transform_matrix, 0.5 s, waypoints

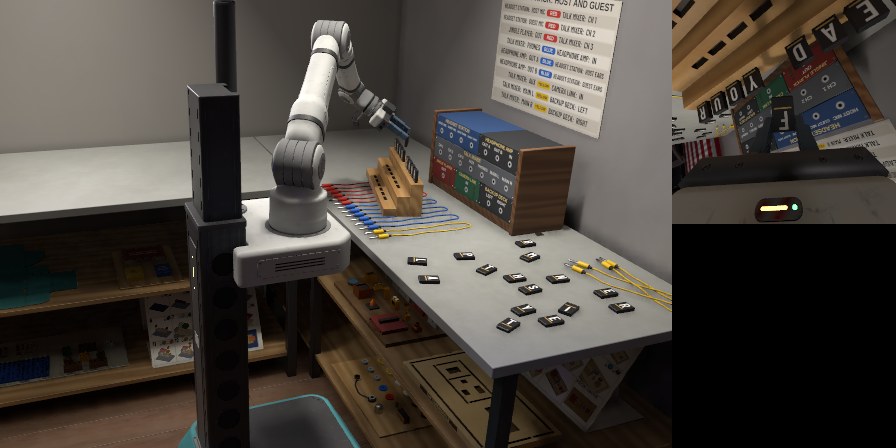R 581 430 219, 72 -37 -58, 60 76 26, 31. Base. Camera -490 -1542 796, 36 85 -38, 92 -38 3
matrix: -0.346 0.597 0.724 0.581 0.540 0.758 -0.367 0.430 -0.768 0.264 -0.584 0.219; gripper: 0.031
base: 0.000 0.000 0.000

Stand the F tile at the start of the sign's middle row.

matrix: -0.454 0.304 0.838 0.573 0.169 0.952 -0.254 0.556 -0.875 0.026 -0.484 0.162; gripper: 0.022
